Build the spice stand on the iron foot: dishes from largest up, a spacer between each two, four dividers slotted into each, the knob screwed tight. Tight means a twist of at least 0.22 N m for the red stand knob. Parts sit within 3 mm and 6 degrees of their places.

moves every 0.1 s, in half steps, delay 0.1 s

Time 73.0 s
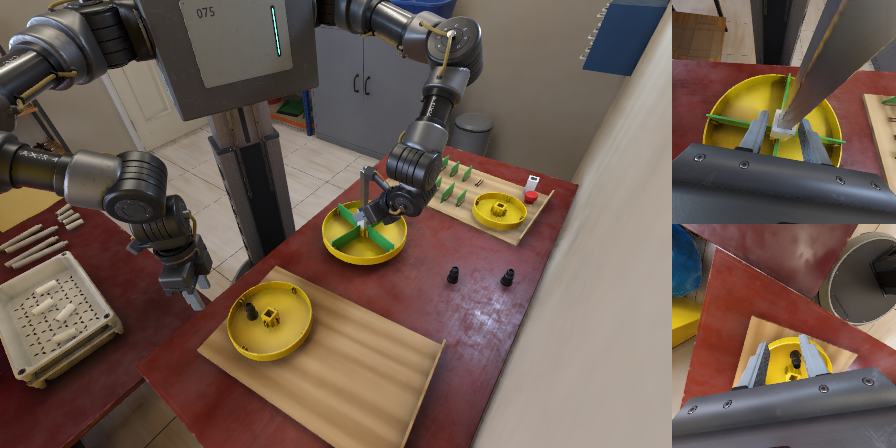C543 R429645353500600500497500600042e378546338 L513649419455570555578500563042e557554426

R573520516500516500500
R547520510500510500500
R525518504499506498500
R508512501
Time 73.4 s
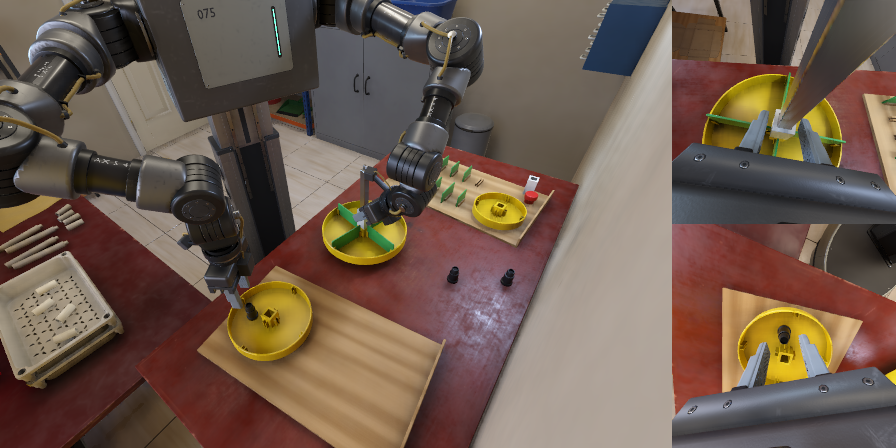C543 R445650357499600500509500600042e396551339 L513649419455570555578500563042e557555426

hold
hold
hold
hold
hold
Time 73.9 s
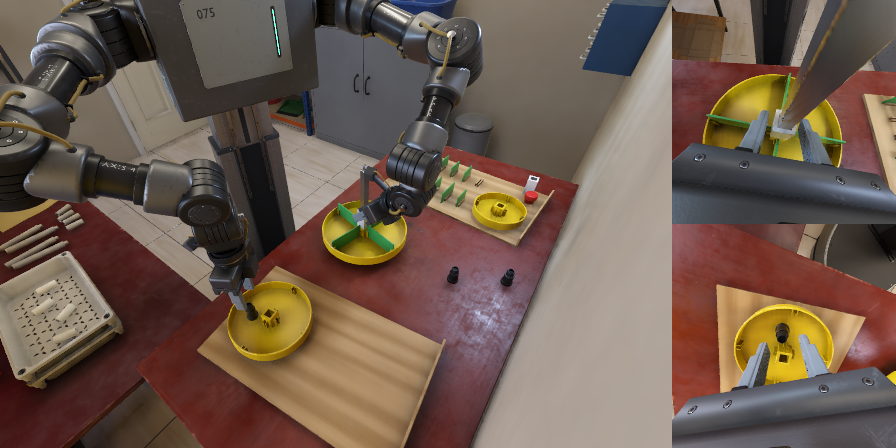C543 R446652357500600500510500599042e396552340 L513649419455570555578500563042e557555426

R500512497
R501528494
R502544496
R500550497
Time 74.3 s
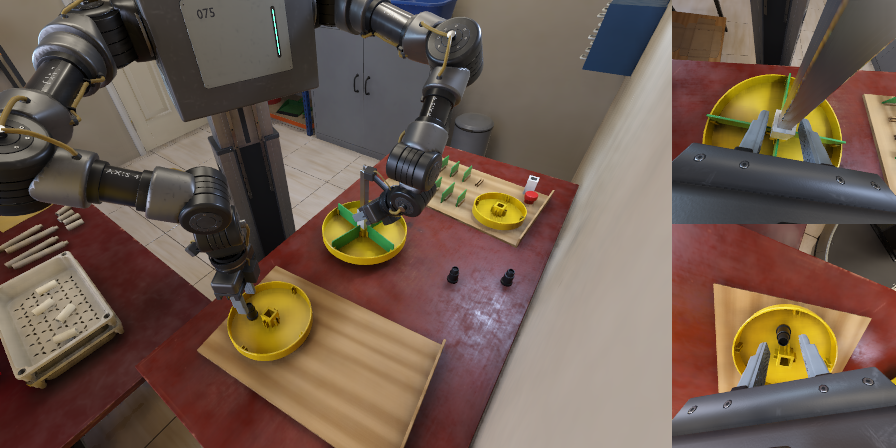C543 R446656356500600500510500599042e397554340 L513649419455570555578500563042e557555426

R500542500
R500528500
R498514501
R500504500
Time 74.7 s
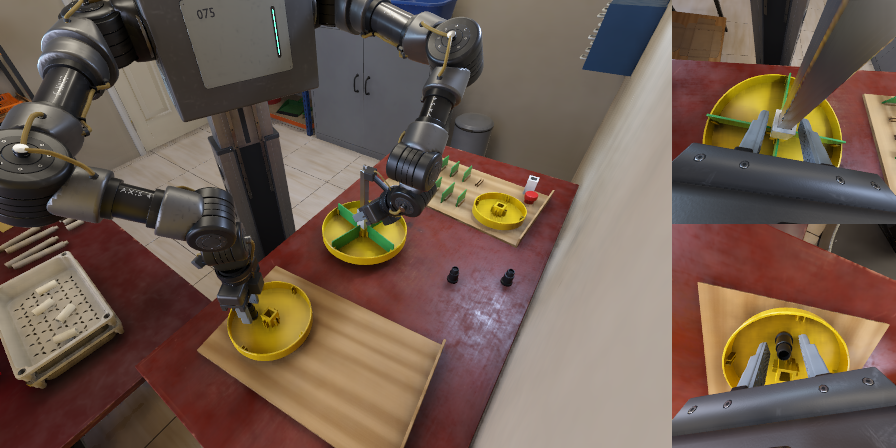C543 R446664356500600500510500599042e398560341 L513649419455570555578500563042e557555426

hold
R500500500500500500460
R500500500500500500460
R500500500500500500460
hold
R498500501500500500473
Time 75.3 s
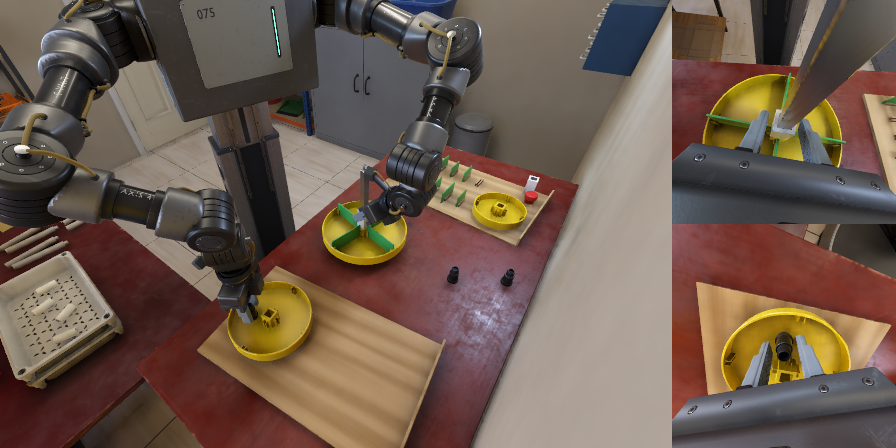C543 R446664356500600500510500599027e398561341 L513649419455570555578500563042e557555426

hold
hold
R500498500
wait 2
R500500500
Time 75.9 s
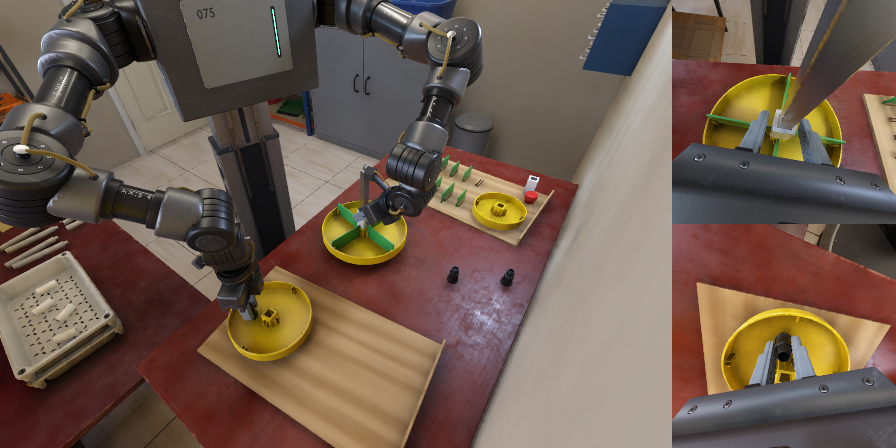C543 R446664356500600500510500599022e398561341 L513649419455570555578500563042e557555426

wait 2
R500490500
R500478500
R500462500
R496452501
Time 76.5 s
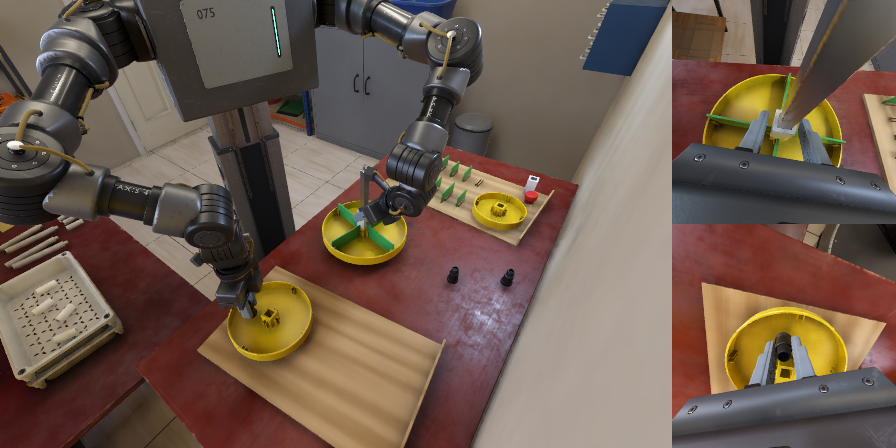C543 R446661356500600500510500599022e397559341 L513649419455570555578500563042e557555426

R478458496
R458472493
R433482489e435474493
R413486486
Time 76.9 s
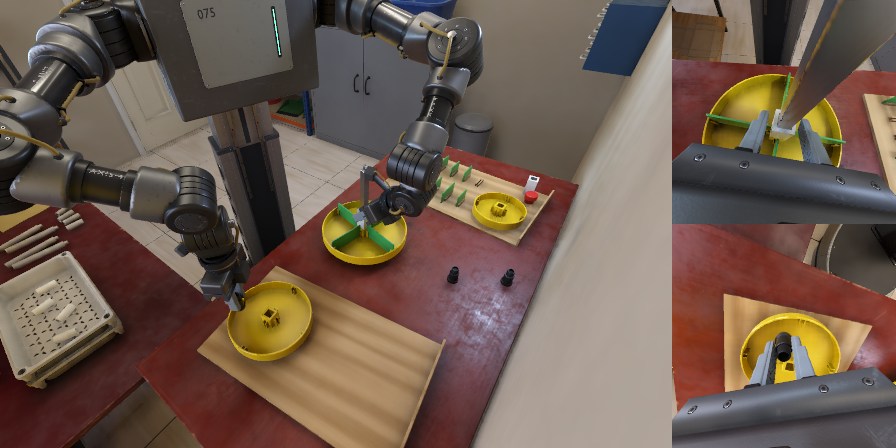C543 R440653355500600500510500599022e392554339 L513649419455570555578500563042e557555426

R405488485
R405488485
R403488486
R405490485
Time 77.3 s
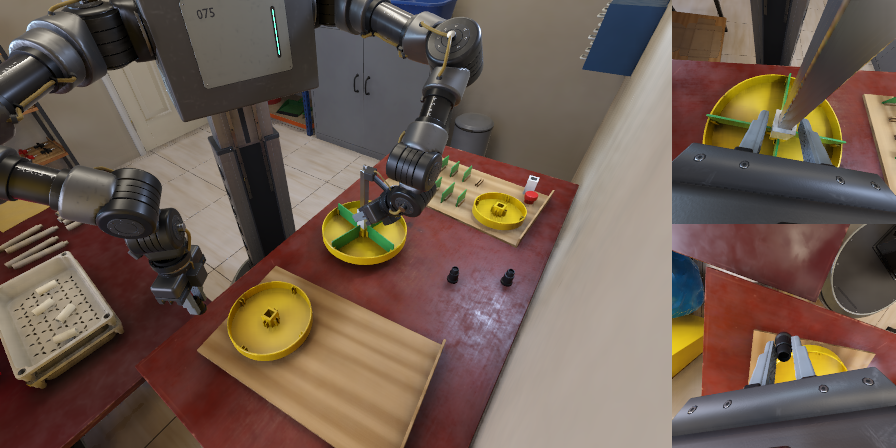C543 R419650351500600500510500599022e371549339 L513649419455570555578500563042e557555426

R407490484
R411490486
R426492490
R441496491
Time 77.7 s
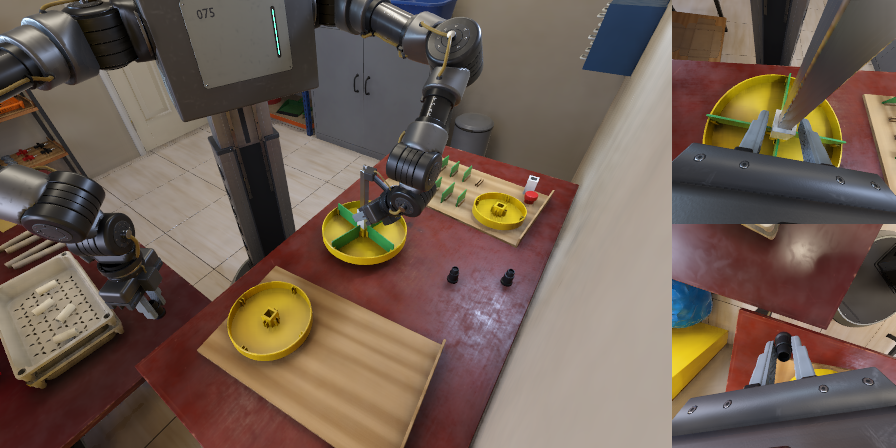C543 R400648348500600500510500599022e350547345 L513649419455570555578500563042e557555426

R464504494
R483510497
R494508499
R499502498
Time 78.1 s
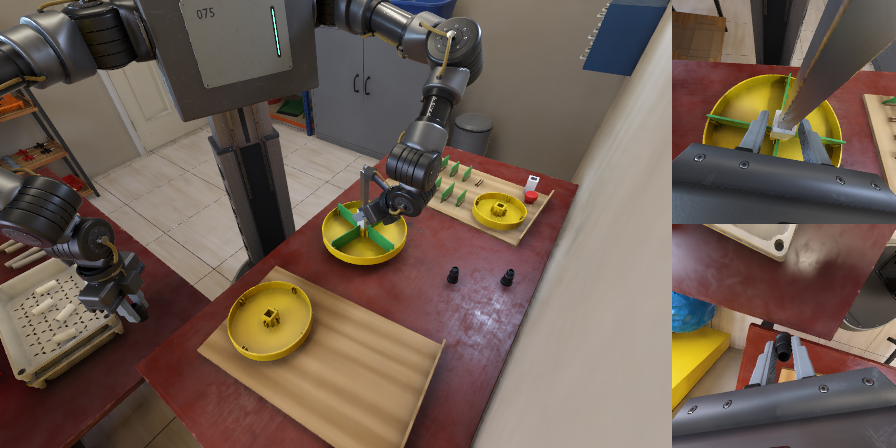C543 R393649347500600500510500599022e342546349 L513649419455570555578500563042e557555426

hold
hold
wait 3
R503500500e505494496
hold
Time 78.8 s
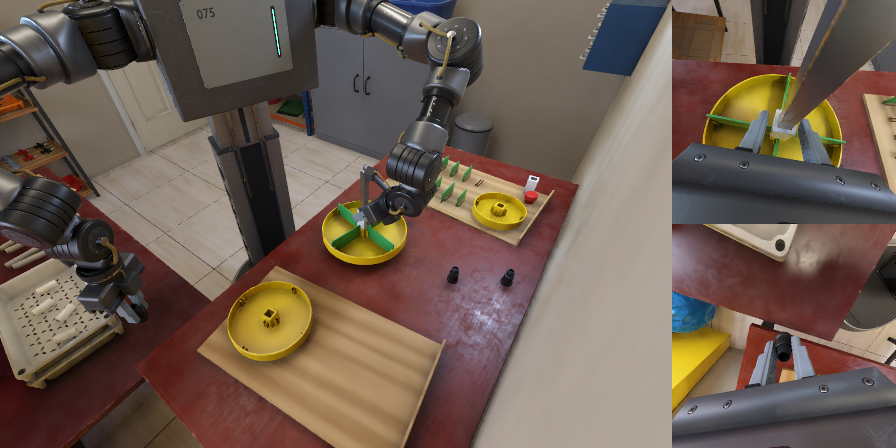C543 R393649347500600500510500599022e341547349 L513649419455570555578500563042e557555426

hold
hold
L507490493
L513478483
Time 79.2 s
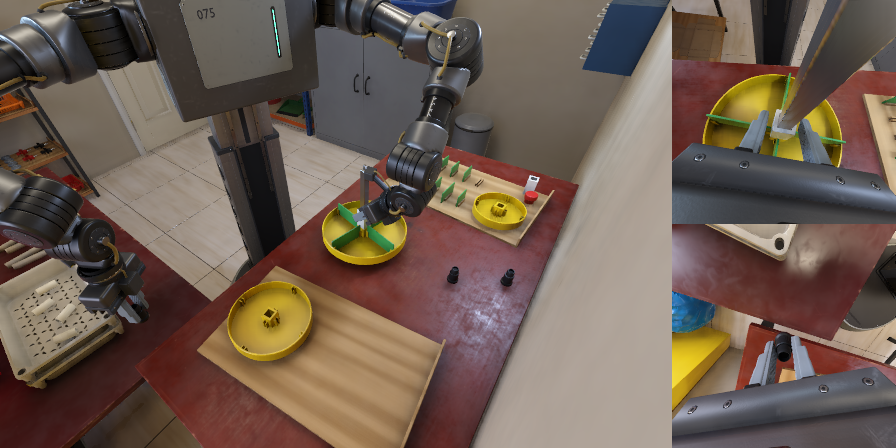C543 R393649347500600500510500599022e342546348 L513649419455570555578500563042e557555426

L522466472
L523462464499500498484
L506478454490500493500
L486500446481500487500e487480485
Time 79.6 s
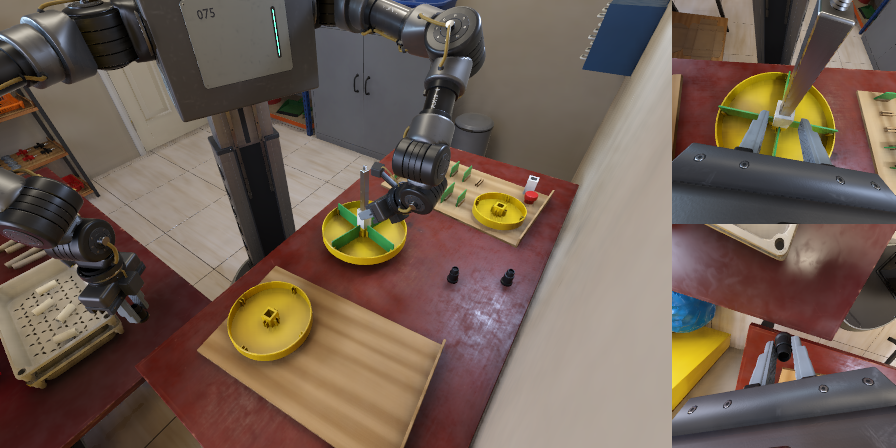C543 R393649347500600500510500599022e342546348 L517642413455571555578500563042e556549423

L460516438474502482500
L436522428470504480500
L425526424469502478500
L422524423469502478500
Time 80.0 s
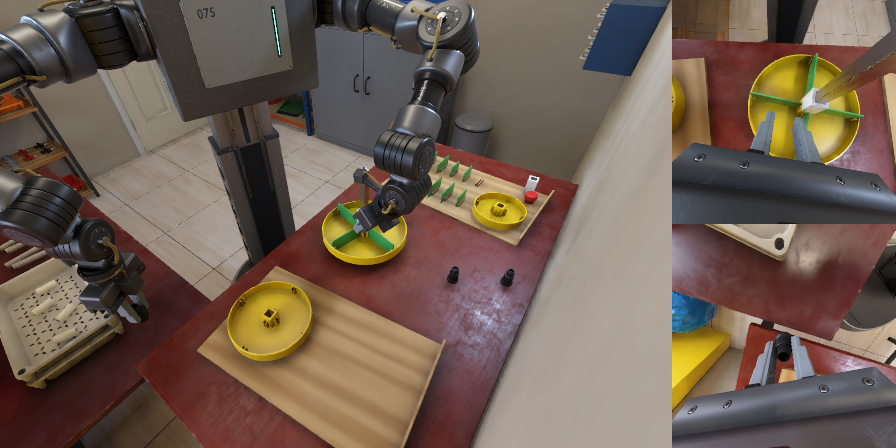C543 R393649347500600500510500599022e342546348 L509644400466584542579501561026e550547419

L424522422469502478500
L426522422469502478500
L424522422468504476500
L425522424469504478500
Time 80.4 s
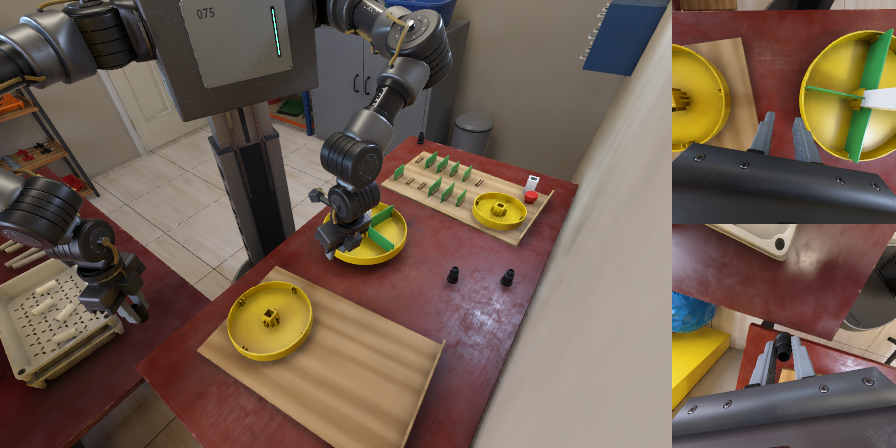C543 R393649347500600500510500599022e342546348 L493650383482596522580501560026e534548411

L435518434473502480500
L446516446478502484500
L466514463485502489500
L485516483491500494500e472520496
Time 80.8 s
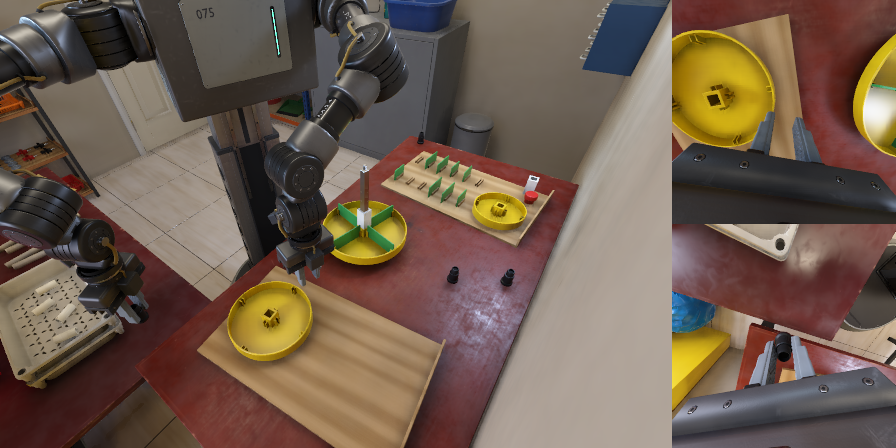C543 R393649347500600500510500599022e342546348 L478654368497600504582500558026e514551405

L496512495e493516500
Le500510500
hold
hold
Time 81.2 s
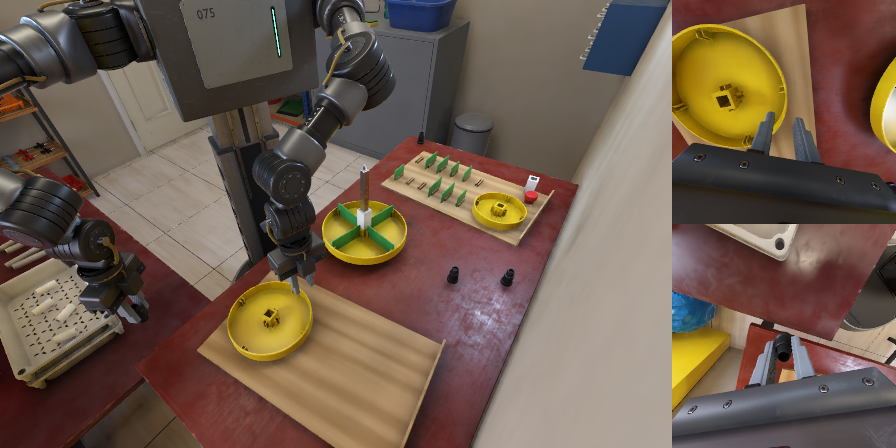C543 R393649347500600500510500599022e342546348 L476656366499600500582500558026e511554405

hold
L503512500
L504526499499502498500
L502540499e490542507
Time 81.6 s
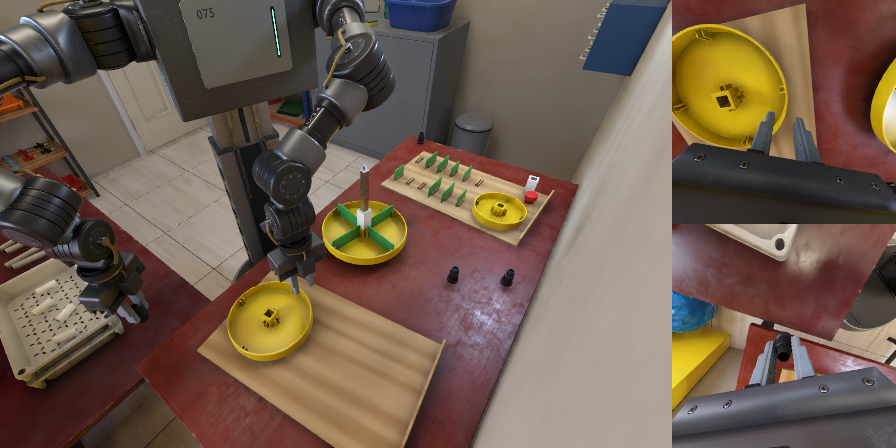C543 R393649347500600500510500599022e342546348 L477657366499600500582500558026e511554405

L502546499
L501542502
L500528500500500500500
L500514500
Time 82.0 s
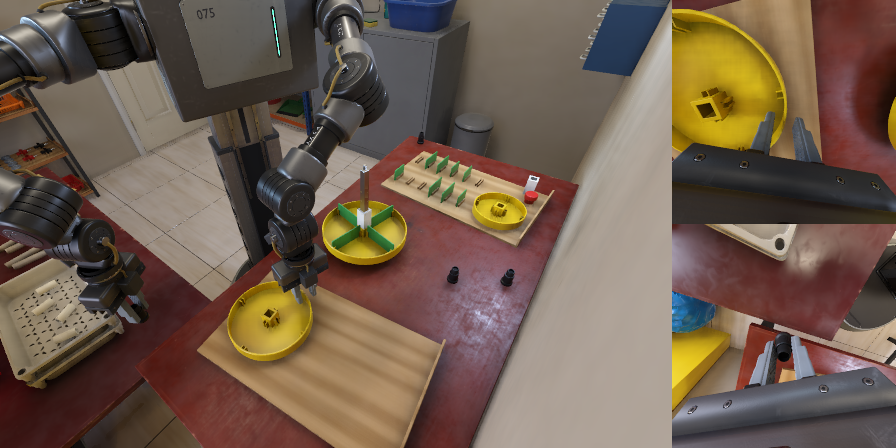C543 R393649347500600500510500599022e342546348 L477666366500600500582500557026e508563407

hold
hold
L500500500500500500474
hold
hold
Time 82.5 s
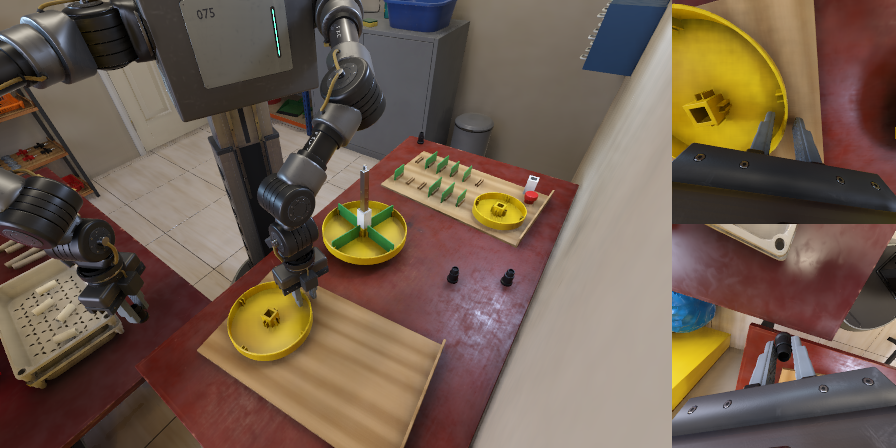C543 R393649347500600500510500599022e342546348 L477668366500600500582500557026e507564407

hold
hold
hold
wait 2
L501488502
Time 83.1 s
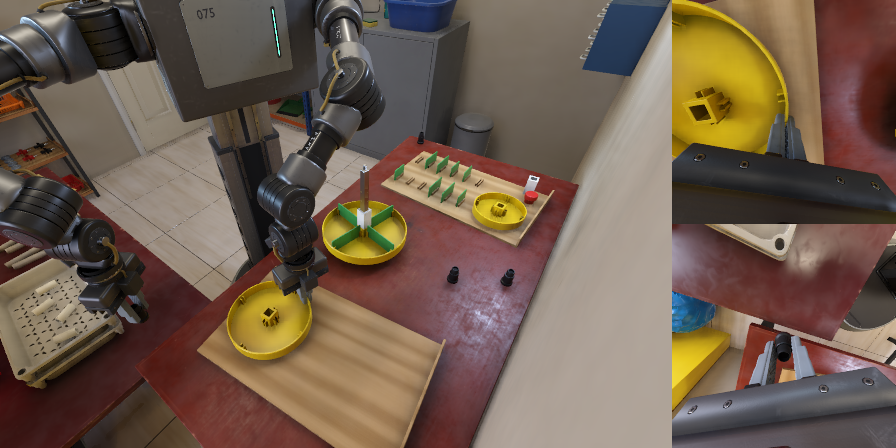C543 R393649347500600500510500599022e342546348 L477668366500600500582500557001e507564407

L501476502
L501456502
L505440504
L515426514
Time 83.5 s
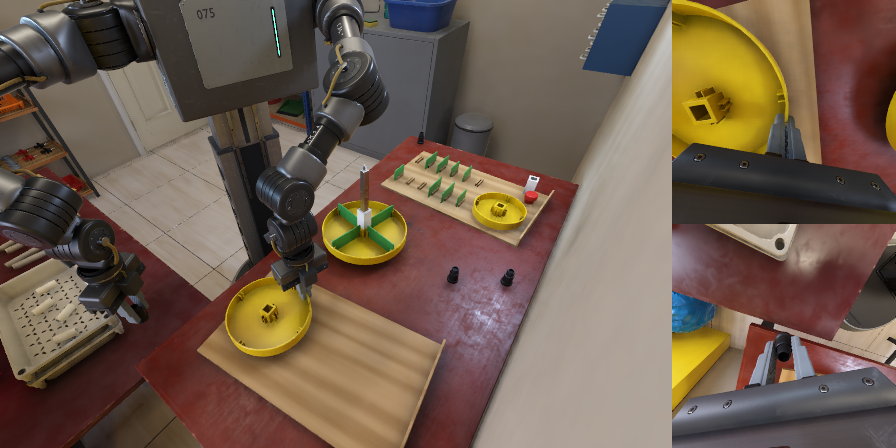C543 R393649347500600500510500599022e342546348 L477663366500600500582500557001e510560406

L529420526500504500500
L541420537500506500500
L549422544501506502500
L552424548501504502500
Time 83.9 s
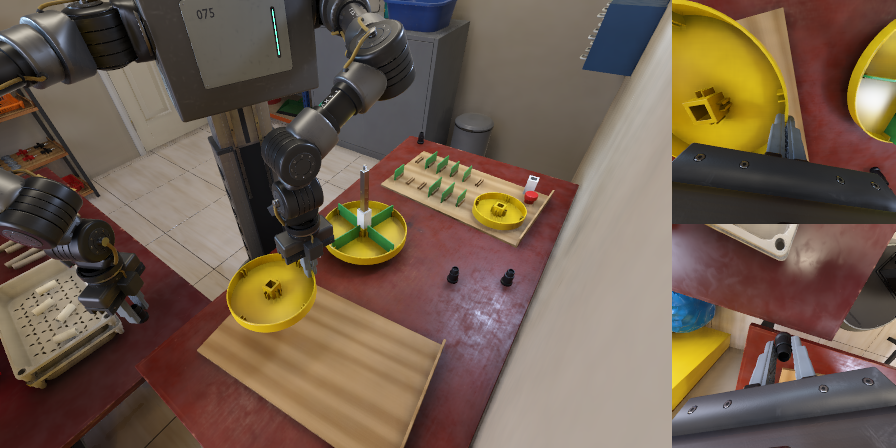C543 R393649347500600500510500599022e342546348 L483646371501600499584500555001e522548407

L552428548501506502500
L554428547501506502500e567430531
L554428547502506499500e562424534
L554430550502506499500e564436540
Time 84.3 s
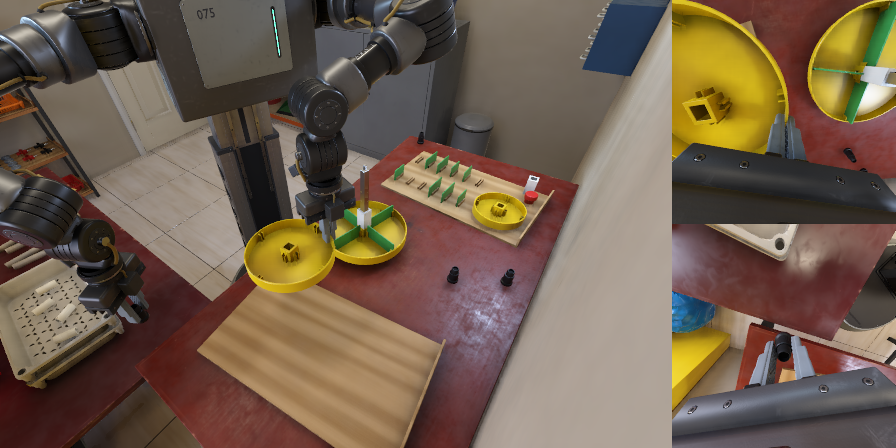C543 R393649347500600500510500599022e342546348 L494630381500600499586500551001e539534413

L555432552501506502500e560444545
L556432553501508502500
L558436557503508500500
L561442560503508500500e553432563
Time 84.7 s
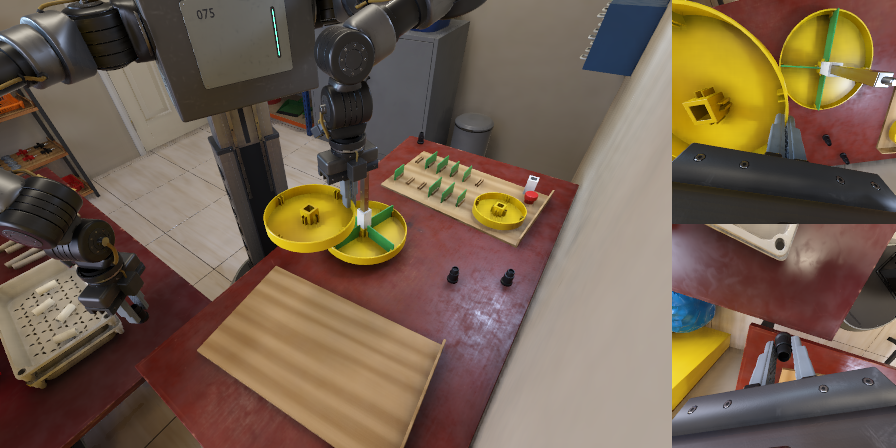C543 R393649347500600500510500599022e342546348 L505615392500600499588500547001e552521422

L562446561500510500500e552432571
L564456565500512500500e554454574
L567470568503514500500e563474580
L568484569503516500500e560488580
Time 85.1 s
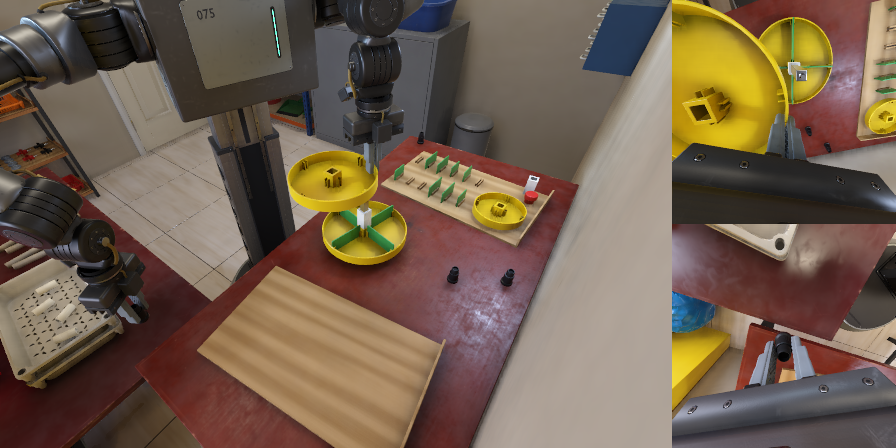C543 R393649347500600500510500599022e342546348 L519603405501600499592500540001e564509437

L565496569501516502500e556500581
L552504558500514500500e547506568
L541512547500512500500e532512551
L526516528
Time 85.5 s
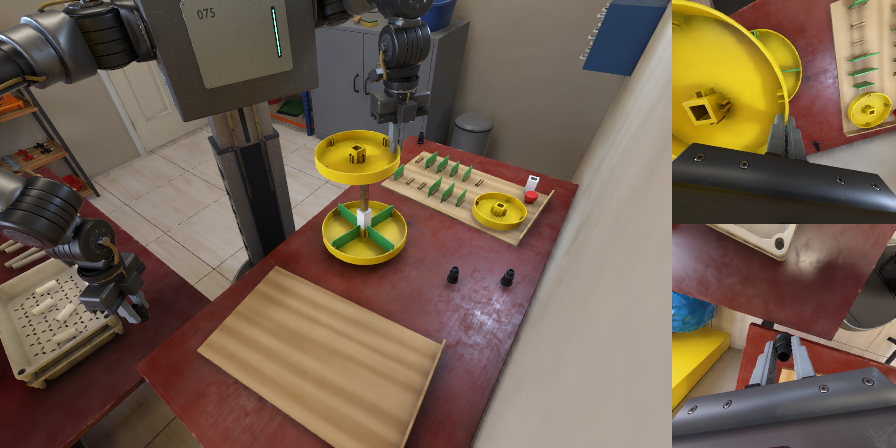C543 R393649347500600500510500599022e342546348 L532602420500600500596500529001e576508454

L512514513500502500500
L504508505
hold
L498498501501500502500
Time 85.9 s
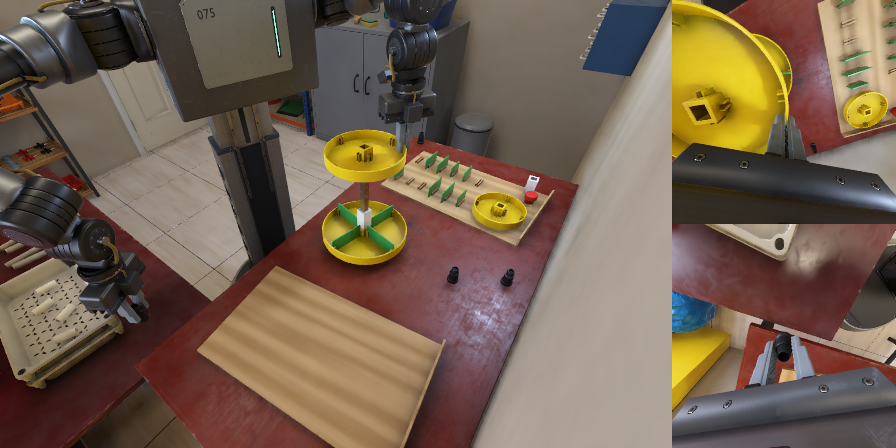C543 R393649347500600500510500599022e342546348 L536605424501600499597500525001e579510458

hold
L500500500
hold
hold
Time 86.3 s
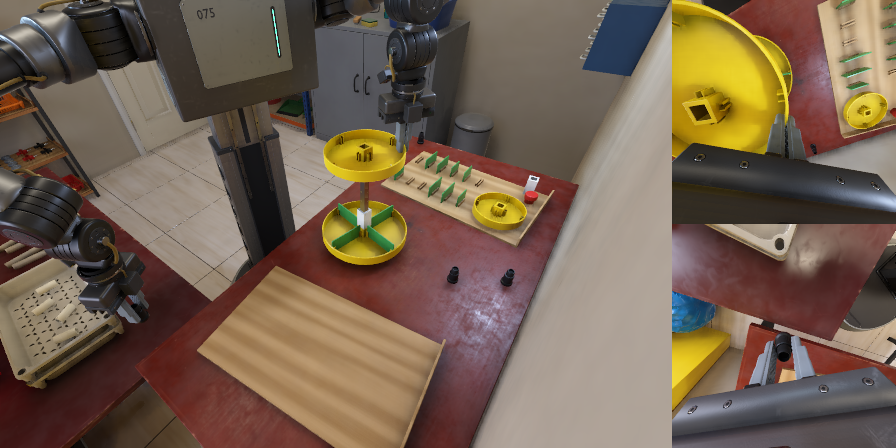C543 R393649347500600500510500599022e342546348 L536605424500600500597500525001e579510458

hold
L500508500498498501500
L500518500498494501500
L500524500
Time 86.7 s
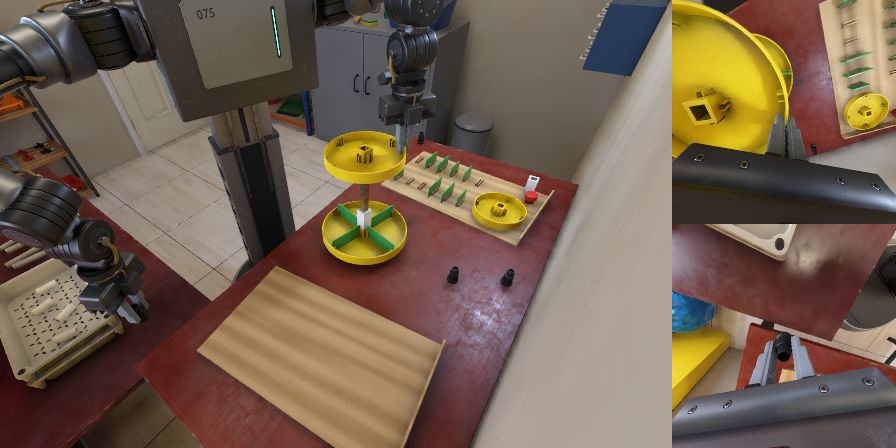C543 R393649347500600500510500599022e342546348 L536606424500600500596500527001e579511458

L499528498
L499524498
L500520500
L498526501
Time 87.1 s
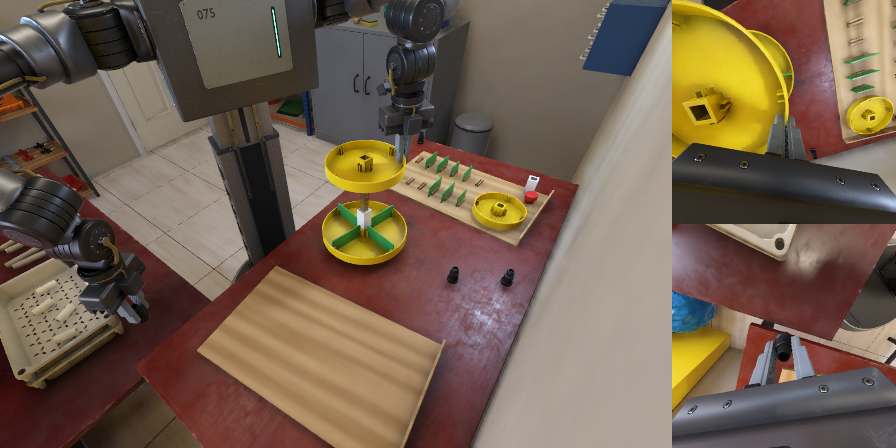C543 R393649347500600500510500599022e342546348 L536612423500600500596500528001e579516456

L500538500
L500560500
L500576500
L500582500e501562484
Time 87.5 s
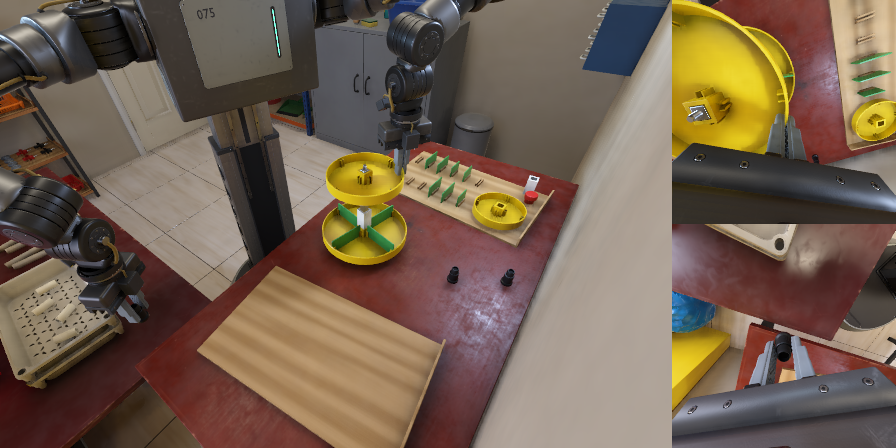C543 R393649347500600500510500599022e342546348 L536623423500600500596500528001e580523454

L500578500e497558485
L500564500e497550490
L500546500
L500530500
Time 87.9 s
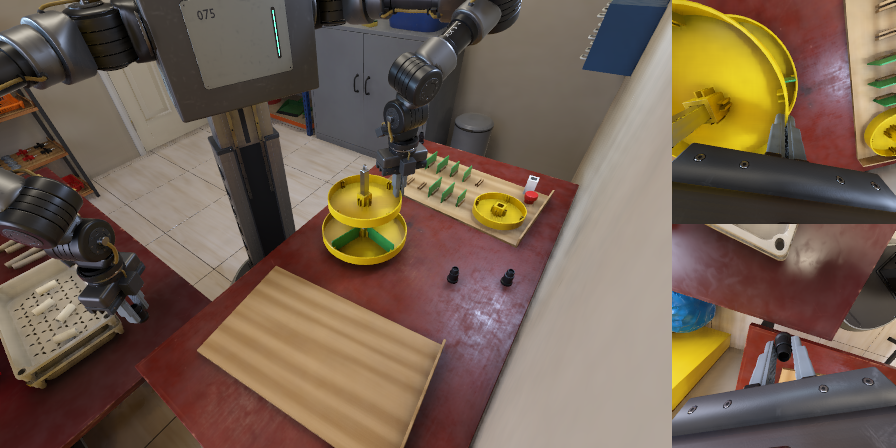C543 R393649347500600500510500599022e342546348 L536638423500600500596500528001e580536451

L498518501498500501517
L498508501
hold
hold
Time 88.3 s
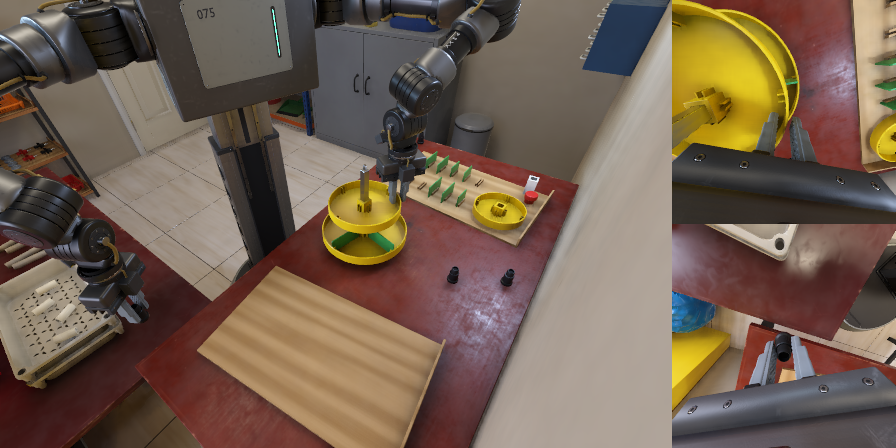C543 R393649347500600500510500599022e342546348 L536642423500600499596501528018e580540451

hold
hold
R511500502
R525502504
R546506509
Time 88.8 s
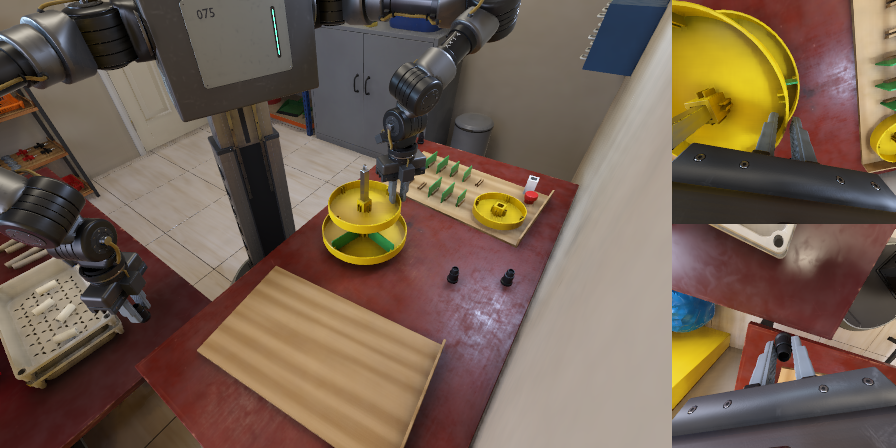C543 R395649347500600500510500599022e343546348 L536642424500600499596501528018e580540451

R568510512
R587512514
R598512516
R600514519e604516476
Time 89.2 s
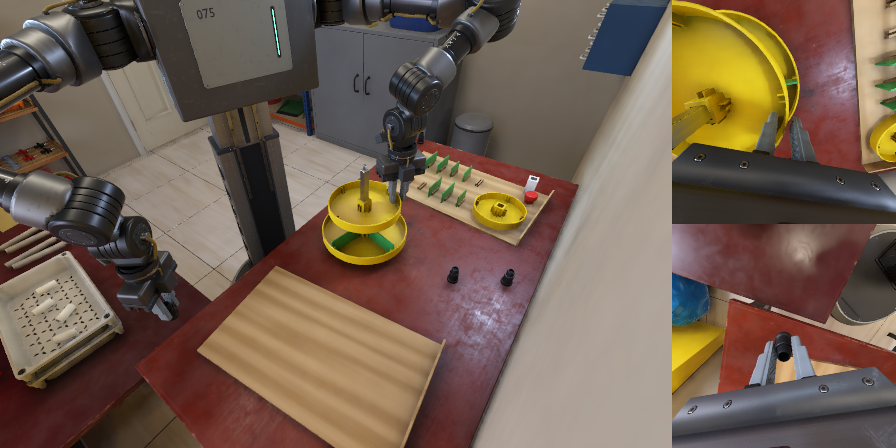C543 R410652349500600500510500599022e357549343 L536642423500600499596501528018e580540451

R599514517e603512482
R599514517
R596516517
R586516517
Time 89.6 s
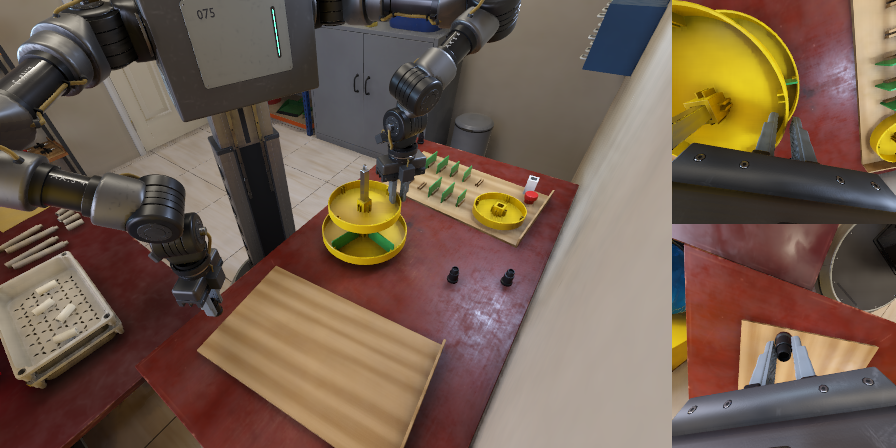C543 R432655353500600500510500599022e380552339 L536642423500600499596501528018e580540451

R574514513
R549522509
R526532506
R510532500
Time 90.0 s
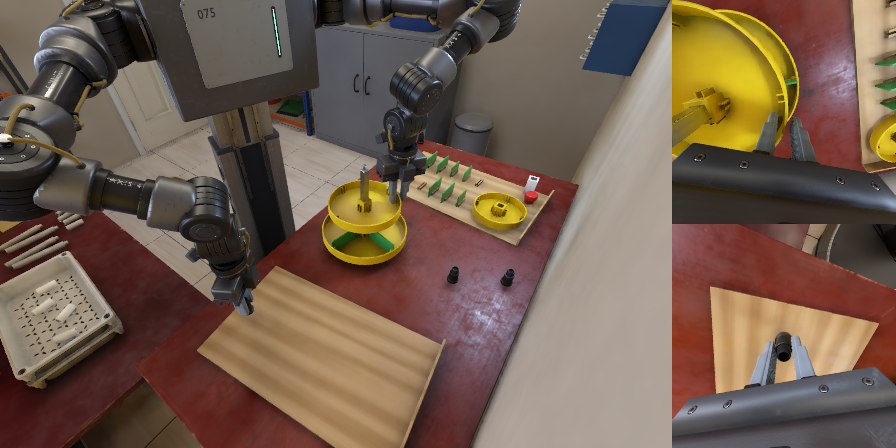C543 R446660356500600500510500599022e396557340 L536642424499600499596501528018e580540451

R502524499
R498516501
R500510500
R500506500
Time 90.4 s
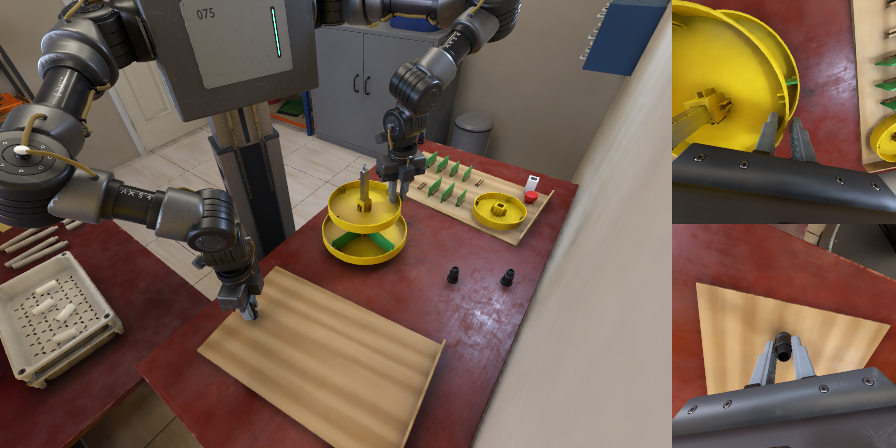C543 R446664356500600500510500599022e398561341 L536642423500600499596501528018e580540451

R498502501500500500518
hold
hold
hold
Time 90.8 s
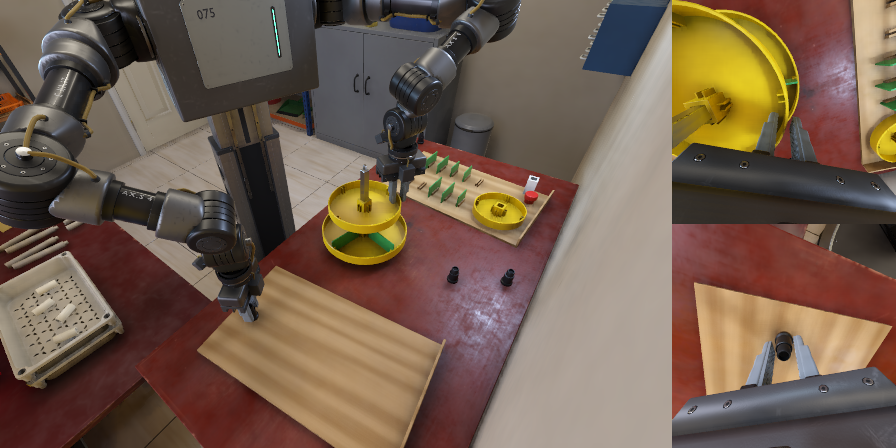C543 R446665356500600500510500599035e398562341 L536642423500600499596501528018e580540451

hold
hold
R500488500 L500488500
R500474500 L500474500
R500454500 L502460503500502500500
